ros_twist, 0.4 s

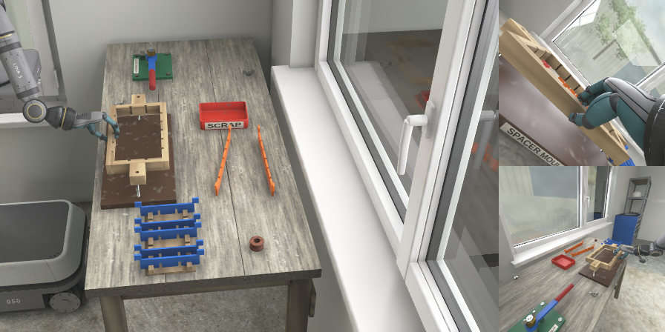R 438 -334 89, 53 -2 -85, 85 2 53, 16, tips 13 23 104, 20 52 106, 5 52 106. Base. Camera 626 -1922 1151, 10 79 -60, 99 -12 1

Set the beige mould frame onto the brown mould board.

twist: {linear: {x: -0.005, y: -0.001, z: -0.013}, angular: {x: 0.00, y: 0.00, z: 0.00}}
gripper: {position: 0.001}
thumb: {thumb_x: 0.000, thumb_y: 0.000, thumb_z: 0.000}
index: {index_x: 0.000, index_y: 0.000, index_z: 0.000}
middle: {middle_x: 0.000, middle_y: 0.000, middle_z: 0.000}
cmd_vel: {linear: {x: 0.000, y: 0.000}, angular: {z: 0.000}}
